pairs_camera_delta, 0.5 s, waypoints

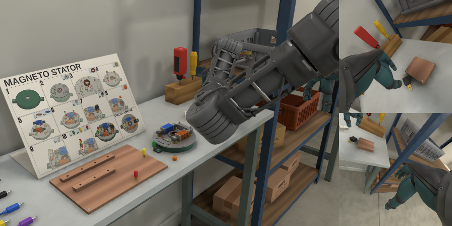R 502 -37 1114, -1 91 41, -27 -40 88, 86, tips 15 -4 125, 24 97 125, 6 98 125, -10 40 66. L 163 -64 1211, -1 91 41, 34 38 -86, 22, tips 14 -21 124, 15 -72 125, 6 -44 75, -10 -40 66. Base. Camera 529, 1 -91 -41

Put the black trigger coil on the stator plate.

R: position x=+0 y=+0 z=+0 grip=-1 thumb thumb_x=+0 thumb_y=+0 thumb_z=+0 index index_x=+1 index_y=+0 index_z=+0 middle middle_x=+0 middle_y=+0 middle_z=+0 ring ring_x=+0 ring_y=+0 ring_z=+0 | L: position x=+0 y=+66 z=+30 rotation rx=+0.1 ry=+0.1 rz=-0.1 grip=-1 thumb thumb_x=+0 thumb_y=+0 thumb_z=+0 index index_x=+0 index_y=+0 index_z=+0 middle middle_x=+0 middle_y=+0 middle_z=+0 ring ring_x=+0 ring_y=+0 ring_z=+0 | base forward=+0 left=+0 turn_left=+0.0
